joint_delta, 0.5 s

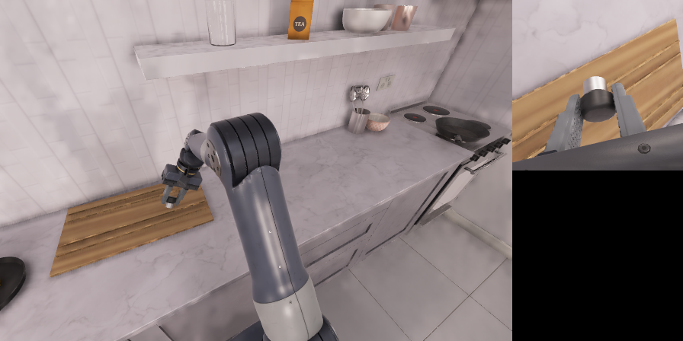R joints -2 39 73 37 70 -7, 571 143 183, 2 57 -82, 8 82 56, 32. Torso joints 579. Base. Camera 18 114 701, 69 -36 -63, -46 -89 0

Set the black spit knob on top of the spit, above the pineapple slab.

R476498416441526229490 B500500500
